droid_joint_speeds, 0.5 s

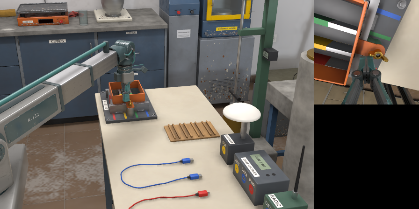R joints -51 94 160 159 0 -94 31, 540 603 90, 0 0 -100, 34 -94 0, 0. Torso joints 624. Base. Camera 340 -971 804, 19 88 -43, 98 -21 0

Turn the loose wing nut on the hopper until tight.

[0.10, 0.01, -0.035, -0.035, 0.00, 0.00, -0.79, 1.00, 0.000, 0.000, 0.000, 0.000]
